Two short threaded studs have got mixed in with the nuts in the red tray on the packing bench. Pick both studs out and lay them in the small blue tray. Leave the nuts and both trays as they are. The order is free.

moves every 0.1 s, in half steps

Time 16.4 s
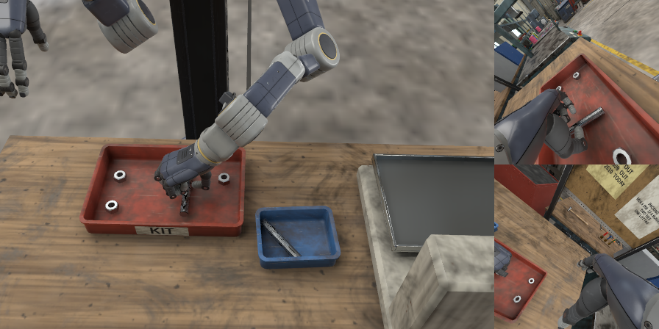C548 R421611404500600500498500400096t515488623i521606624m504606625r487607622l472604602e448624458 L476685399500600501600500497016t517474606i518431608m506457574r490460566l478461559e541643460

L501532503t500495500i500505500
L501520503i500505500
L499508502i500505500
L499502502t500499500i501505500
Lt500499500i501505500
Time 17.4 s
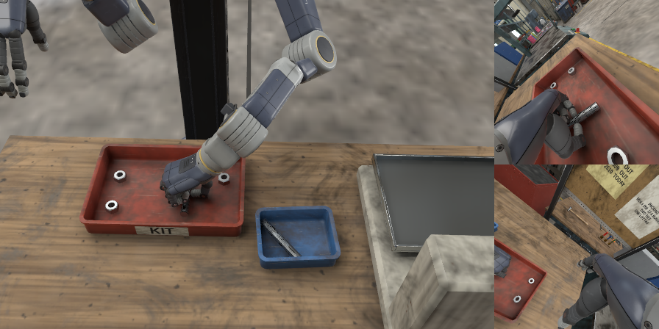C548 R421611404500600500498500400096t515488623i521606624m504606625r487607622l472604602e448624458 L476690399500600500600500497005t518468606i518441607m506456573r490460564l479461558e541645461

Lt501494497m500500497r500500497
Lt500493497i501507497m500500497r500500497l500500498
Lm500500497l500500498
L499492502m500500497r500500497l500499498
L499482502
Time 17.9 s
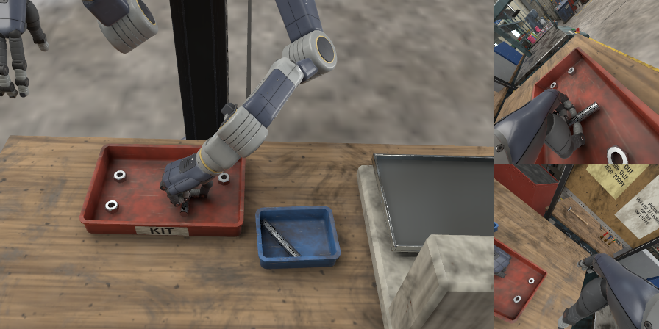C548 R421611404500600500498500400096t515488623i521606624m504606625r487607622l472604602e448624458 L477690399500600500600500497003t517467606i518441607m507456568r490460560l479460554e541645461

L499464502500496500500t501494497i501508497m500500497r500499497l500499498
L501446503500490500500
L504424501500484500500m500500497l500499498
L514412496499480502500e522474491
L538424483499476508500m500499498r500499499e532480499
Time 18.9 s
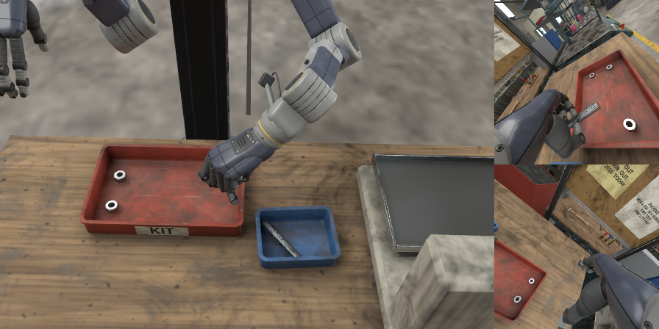C548 R421611404500600500498500400096t515488623i521606624m504606625r487607622l472604602e448624458 L499667387485599494592516536004t518467606i518441608m507455563r490458556l478458551e555644466

L591500458492470516500
L589502457492470516500
L589504457489470513500
L584508459490470511500
L568522469492472510500
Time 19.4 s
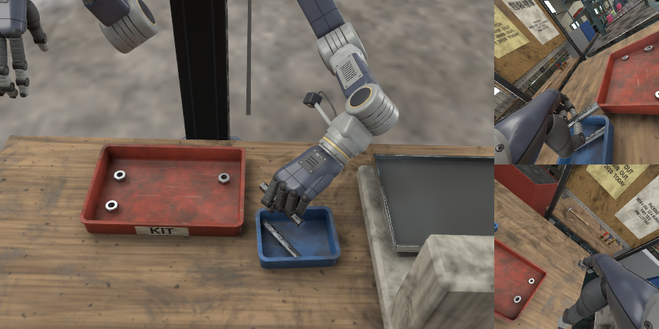C548 R421611404500600500498500400096t515488623i521606624m504606625r487607622l472604602e448624458 L524668374474595480574533558004t518467606i518441608m507455563r490458556l478458551e560647472

L548534478493476508500
L525536490495482502500e499516515
L507530498498490499500
L499514502498496499500
hold
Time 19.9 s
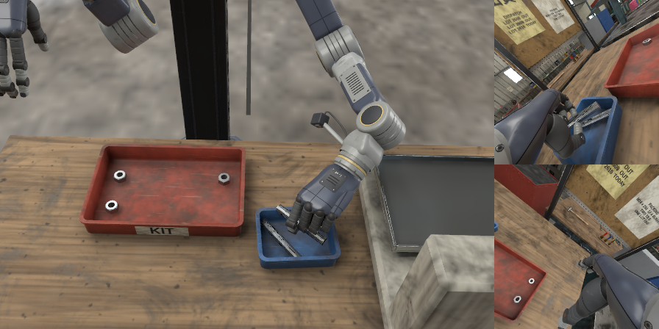C548 R421611404500600500498500400096t515488623i521606624m504606625r487607622l472604602e448624458 L531677370474593473564537567004t518467606i518441608m507455563r490458556l478458551e559651476

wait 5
L497496503
hold
hold
hold
L503508503503498497500
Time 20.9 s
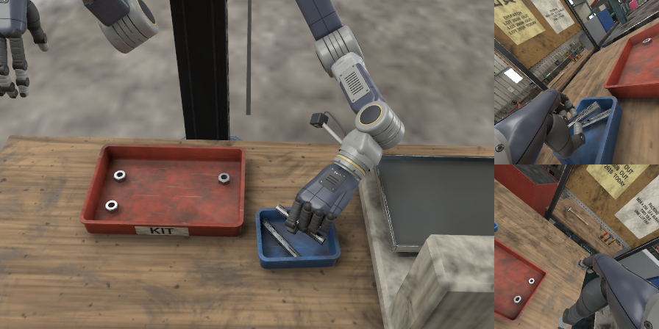C548 R421611404500600500498500400096t515488623i521606624m504606625r487607622l472604602e448624458 L531677370474593473564537567004t518467606i518441608m507455563r490458556l478458551e559651476

L508520501506496494500
L506528500
L501528503
L499528504
L497522501
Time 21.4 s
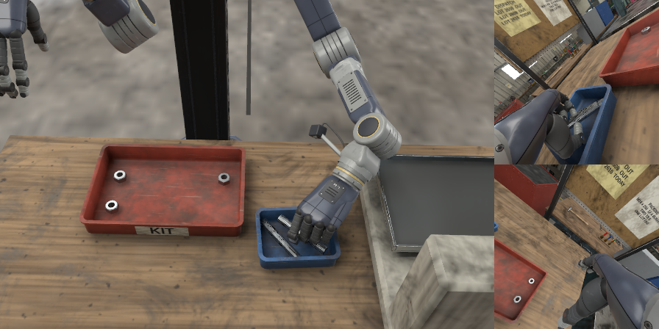C548 R421611404500600500498500400096t515488623i521606624m504606625r487607622l472604602e448624458 L533685370477594475564534569004t518467606i518441608m507455563r490458556l478458551e558652476

L497518501
L497510503
L499504504
hold
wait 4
L499498502
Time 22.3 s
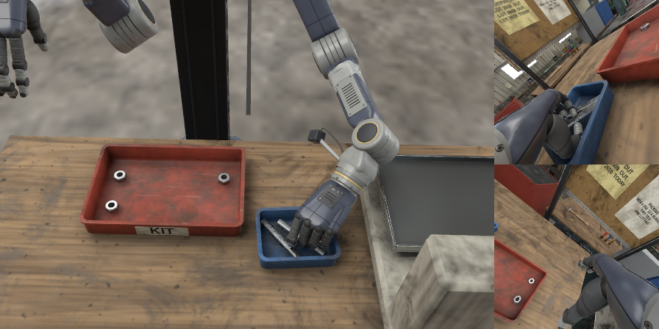C548 R421611404500600500498500400096t515488623i521606624m504606625r487607622l472604602e448624458 L533688370477594475564534569004t518467606i518441608m507455563r490458556l478458551e557653476

hold
Lt499493496r500499500
hold
hold
Lt501497498i501504498
Lt501500500i500501500r500501500
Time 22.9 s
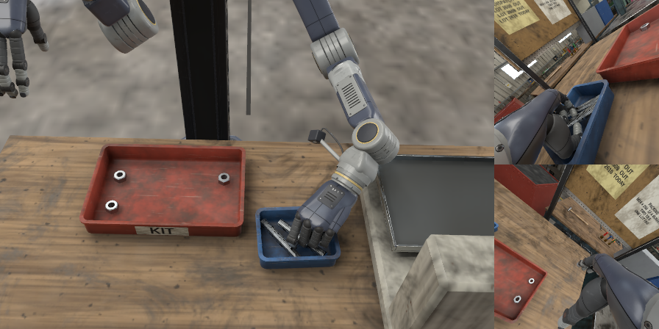C548 R421611404500600500498500400096t515488623i521606624m504606625r487607622l472604602e448624458 L533688370477594475564534569004t517467606i518441608m507455563r490457556l478459551e557652475

Lt501502500i500499500
Lt501504501i500498499
Lt500505501i500497499
Lt500504500i500497500
Lt500504499
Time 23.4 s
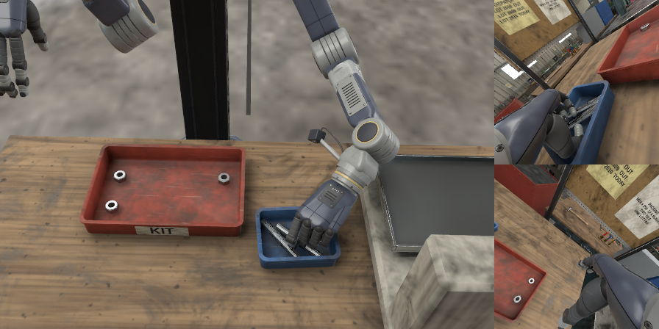C548 R421611404500600500498500400096t515488623i521606624m504606625r487607622l472604602e448624458 L533687370477594475564534569010t518471606i518437608m507455563r490458556l478459551e557652475

hold
L499498504
L499490504t500503501
L499476502
L499460502t500499501i500498500m500501503r500501502l500501502
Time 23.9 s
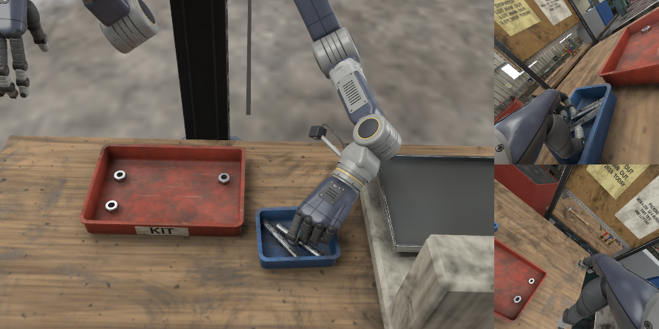C548 R421611404500600500498500400096t515488623i521606624m504606625r487607622l472604602e448624458 L533684370477594475564534569013t518474606i518437608m507455563r490458556l478459551e558652475

L499444504t500498500m500501507r500501503l501502505
L499428504t500498500m500501508r500501507l500501504e520478492
L497414514t499507501i499491500m500500506e525476496
L496408530t497512501i498487500m500500504r500501504l500500502
L496414543m500500503r500500502
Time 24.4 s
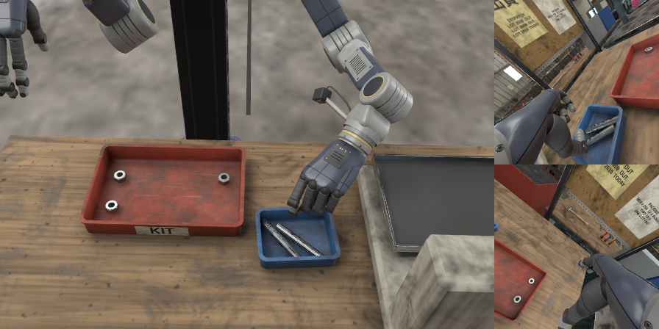C548 R421611404500600500498500400096t515488623i521606624m504606625r487607622l472604602e448624458 L533662374477594475564534569025t516481608i517425608m507457572r490460563l478460556e563648476

L496428549r500500502
L496446543t500502500r500500502l501500502
L498464531r500500502
L498480518
L497490509l500500501
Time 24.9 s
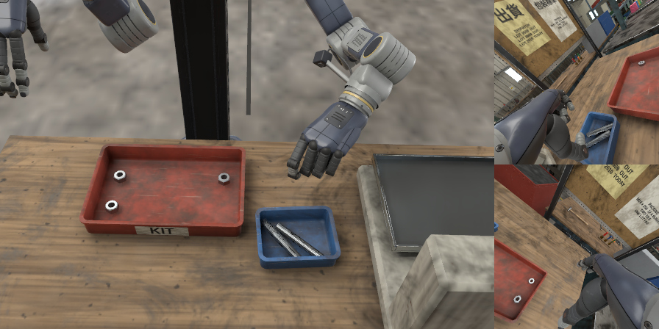C548 R421611404500600500498500400096t515488623i521606624m504606625r487607622l472604602e448624458 L532652383477594475564534569030t516484607i516422608m507457574r490460566l479460558e567648479

hold
Ll500500501
hold
Ll500501501
hold
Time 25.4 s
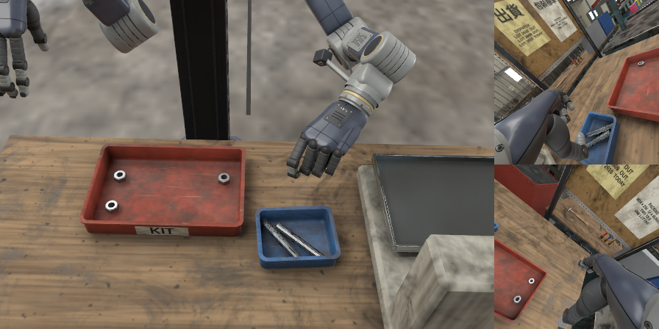C548 R421611404500600500498500400096t515488623i521606624m504606625r487607622l472604602e448624458 L532652383477594475564534569030t516484607i516422608m507457574r490460566l478461560e567648479

hold
hold
hold
hold
hold
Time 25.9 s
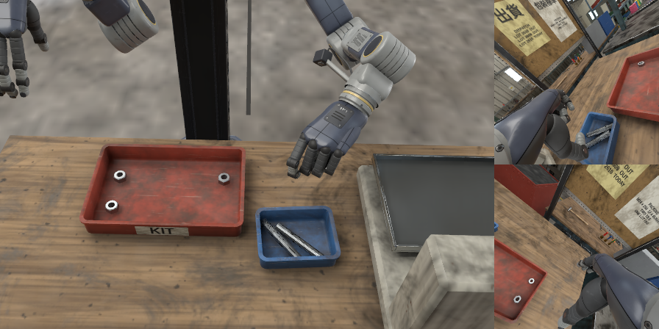C548 R421611404500600500498500400096t515488623i521606624m504606625r487607622l472604602e448624458 L532652383477594475564534569030t516484607i516422608m507457574r490460566l478461560e567648479

done
